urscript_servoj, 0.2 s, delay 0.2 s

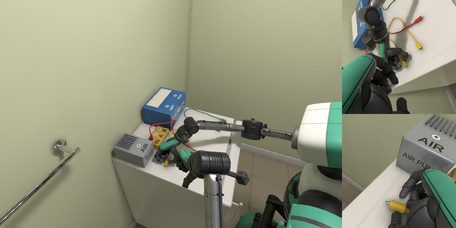R joints 88 2 -59 66 62 -67 33, 620 167 861, -22 33 -92, 87 49 -3, 13, tips 17 27 107, 18 67 108, 6 43 75, -10 40 66, -21 39 60. L joints 104 75 -48 123 98 -90 -17, 460 258 1032, 25 30 -92, -53 84 13, 14, tips 17 -26 107, 17 -67 108, 6 -43 74, -10 -40 66, -21 -39 60. Torso joints 127. Base. Camera 293 526 1553, 49 -60 -63, -78 -63 -1
servoj([1.5391, 0.0324, -1.0355, 1.1592, 1.0887, -1.1611, 0.5757]) # right
rq_move(220) # right
set_thumb([0.017, 0.027, 0.107]) # right
set_index([0.018, 0.067, 0.108]) # right
set_middle([0.006, 0.043, 0.075]) # right
set_ring([-0.010, 0.040, 0.066]) # right
set_little([-0.021, 0.039, 0.060]) # right
servoj([1.8128, 1.3109, -0.8370, 2.1414, 1.7123, -1.5736, -0.2937]) # left
rq_move(218) # left
set_thumb([0.017, -0.026, 0.107]) # left
set_index([0.017, -0.067, 0.108]) # left
set_middle([0.006, -0.043, 0.074]) # left
set_ring([-0.010, -0.040, 0.066]) # left
set_little([-0.021, -0.039, 0.060]) # left
set_torso([0.127])
set_base([0.000, 0.000, 0.0000])

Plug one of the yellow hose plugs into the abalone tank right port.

servoj([1.5325, 0.0320, -1.0383, 1.1582, 1.0852, -1.1550, 0.5736]) # right
rq_move(219) # left
set_thumb([0.017, -0.027, 0.106]) # left
set_middle([0.006, -0.044, 0.074]) # left
